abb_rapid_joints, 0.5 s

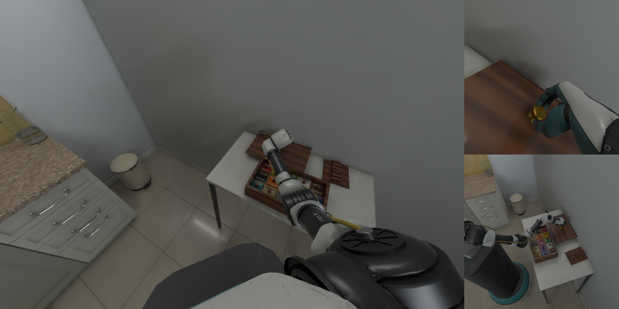R joints 29 21 60 -17 -56 50, 574 -514 64, 11 -14 -98, 63 -75 17, 26, tips 15 25 124, 23 66 125, 6 65 125, -9 40 59, -19 35 58. Torso joints 447. Base. Camera 68 -34 699, 63 -23 -74, -35 -94 0
MoveAbsJ [28.9,21.0,59.7,-16.5,-55.8,50.4], vmax, fine, tool0;
g_MoveTo 25.8;
Set_thumb [14.5,25.2,124.3];
Set_index [23.4,66.4,124.8];
Set_middle [6.3,65.5,125.0];
Set_ring [-9.5,39.7,59.5];
Set_little [-19.3,35.4,58.1];
Set_torso [446.8];
Set_base [0.0,0.0,0.0];

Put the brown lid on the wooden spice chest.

MoveAbsJ [16.1,26.4,93.8,-9.5,-78.3,49.0], vmax, fine, tool0;
g_MoveTo 9.8;
Set_thumb [16.9,49.2,117.0];
Set_index [21.7,55.2,121.3];
Set_middle [5.9,53.3,120.1];
Set_ring [-9.7,39.9,58.9];
Set_little [-18.5,35.4,58.4];
Set_base [-0.1,0.1,0.0];
